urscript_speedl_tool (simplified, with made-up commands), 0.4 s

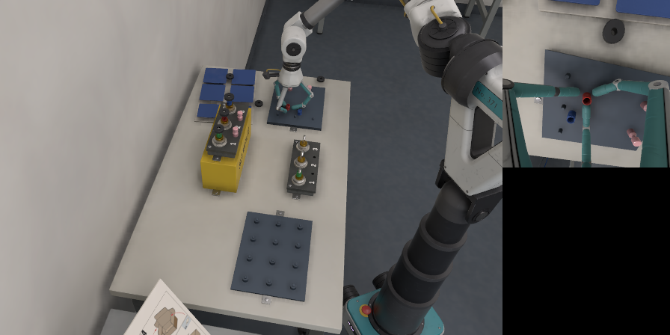R 147 1071 1245, 0 100 0, 47 0 88, 25, tips 0 -19 167, 16 10 167, -17 10 167. Base. Camera 1063, 1 74 67, 100 -2 0

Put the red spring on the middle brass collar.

speedl(in_tool([0.000, 0.000, 0.000, 0.00, 0.00, 0.00]), a=5)
rq_move(233)
set_thumb([0.000, 0.012, 0.000])
set_index([-0.010, -0.008, 0.000])
set_middle([0.009, -0.007, 0.000])
set_base([0.000, 0.000, 0.000])
